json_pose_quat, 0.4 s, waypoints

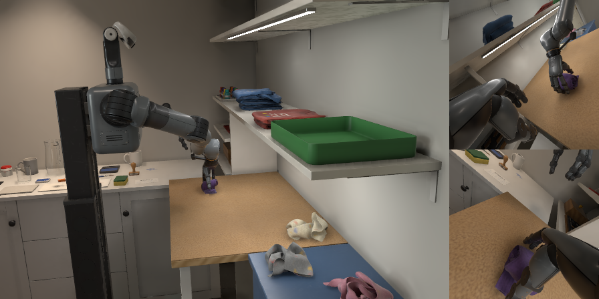R 415 274 861, -1 -12 -99, 0 99 -12, 96, tips 17 -13 122, 29 106 123, 6 107 125, -18 106 121. L 359 524 1007, 28 -18 -94, -78 53 -33, 50, tips 17 -13 124, 27 -80 125, 6 -80 124, -16 -80 121. Base. Camera 223 -1634 1463, 14 97 -22, 99 -15 -4
{"right": {"position": [0.415, 0.274, 0.861], "rotation": [0.004, 0.000, -0.998, 0.059], "gripper": 0.096, "thumb": [0.017, -0.013, 0.122], "index": [0.029, 0.106, 0.123], "middle": [0.006, 0.107, 0.125], "ring": [-0.018, 0.106, 0.121]}, "left": {"position": [0.359, 0.524, 1.007], "rotation": [0.082, -0.462, 0.870, -0.149], "gripper": 0.050, "thumb": [0.017, -0.013, 0.124], "index": [0.027, -0.080, 0.125], "middle": [0.006, -0.080, 0.124], "ring": [-0.016, -0.080, 0.121]}, "base": [0.000, 0.000, 0.000]}

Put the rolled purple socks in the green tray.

{"right": {"position": [0.415, 0.274, 0.857], "rotation": [0.003, 0.000, -0.998, 0.056], "thumb": [0.017, -0.008, 0.124], "index": [0.028, 0.101, 0.125], "middle": [0.006, 0.102, 0.125], "ring": [-0.018, 0.101, 0.121]}, "left": {"thumb": [0.017, -0.014, 0.124]}}
